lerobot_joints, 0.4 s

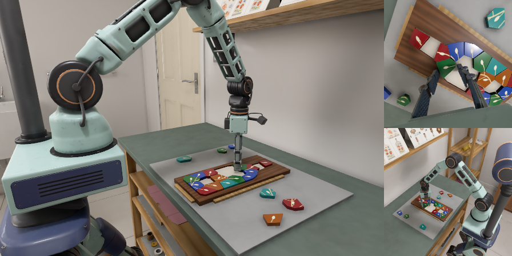R joints 3 46 9 100 -11 35 55, 538 36 49, 0 0 -100, -67 -74 0, 57. Torso joints 346. Base. Camera -7 -606 419, 46 84 -27, 87 -49 -3
{"j1.pos": 2.6, "j2.pos": 46.1, "j3.pos": 8.8, "j4.pos": 99.6, "j5.pos": -11.1, "j6.pos": 35.0, "j7.pos": 54.6, "grip.pos": 41, "t1.pos": 346.5, "forward.pos": 0.0, "left.pos": 0.0, "turn_left.pos": 0.0}

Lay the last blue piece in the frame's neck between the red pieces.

{"j1.pos": -1.6, "j2.pos": 46.0, "j3.pos": 6.9, "j4.pos": 94.8, "j5.pos": -7.9, "j6.pos": 39.7, "j7.pos": 62.8, "grip.pos": 41, "t1.pos": 346.4, "forward.pos": -0.1, "left.pos": -0.1, "turn_left.pos": 0.0}
